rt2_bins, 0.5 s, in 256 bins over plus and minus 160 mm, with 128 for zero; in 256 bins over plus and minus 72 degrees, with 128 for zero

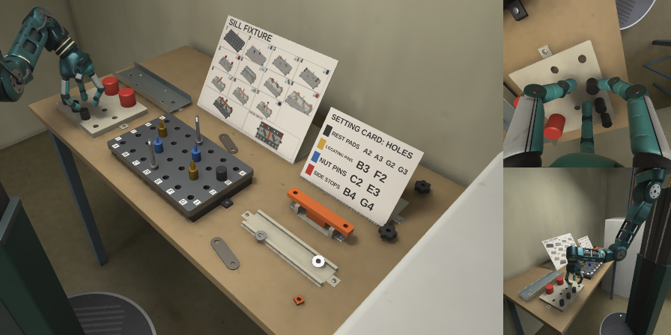R 458 -106 86, -2 1 -100, 20 98 0, 40, tips 0 -28 152, 24 14 153, -25 14 152. Base. Camera -673 -492 776, 75 -8 -66, -9 -100 1

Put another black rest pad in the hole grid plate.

0 134 138 99 126 127 129 186 128 128 128 128 128 128 128 128 128 128 128 128
